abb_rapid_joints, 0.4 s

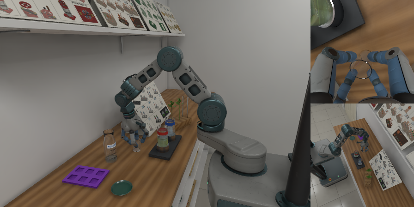R joints 38 -43 32 104 18 48 -26, 562 -144 60, -8 -22 -97, 94 31 -15, 40, tips 0 -29 156, 29 0 156, 0 30 156, -30 0 157. Torso joints 581. Base. Camera 148 696 564, 32 -90 -31, -94 -33 -2
MoveAbsJ [37.8,-43.4,32.3,104.3,18.3,47.9,-26.4], vmax, fine, tool0;
g_MoveTo 40.2;
Set_thumb [0.0,-29.5,156.2];
Set_index [29.1,0.0,156.4];
Set_middle [0.0,29.7,156.3];
Set_ring [-29.7,0.0,156.5];
Set_torso [581.2];
Set_base [0.0,0.0,0.0];

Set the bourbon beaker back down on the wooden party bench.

MoveAbsJ [37.8,-43.4,33.1,104.6,18.0,46.7,-26.0], vmax, fine, tool0;
g_MoveTo 25.5;
Set_thumb [0.0,-13.3,149.9];
Set_index [0.2,3.0,141.4];
Set_middle [4.0,-0.3,140.3];
Set_ring [-3.6,3.0,144.4];
